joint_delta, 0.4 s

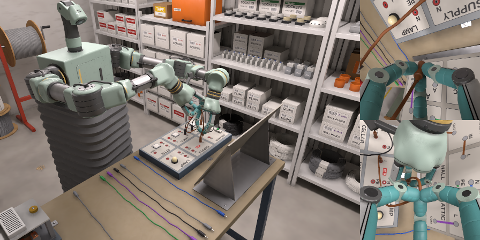R joints 98 18 -89 90 -115 65 -84, 600 82 306, 38 52 -77, 81 -59 0, 0, tips 0 -9 134, 6 4 134, -6 4 134. L joints 79 24 -68 61 -119 108 82, 615 113 189, -7 -43 -90, 14 89 -43, 7, tips 0 11 146, 11 -6 146, -9 -5 146. Torso joints 449. Base. Camera 1012 -833 841, -41 76 -50, 88 47 -1

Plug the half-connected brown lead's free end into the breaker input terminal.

R500500500500500500500526t500483500i515509499m484509498 L500500500500500500500502t500482489i477513483m523513483 B500500500
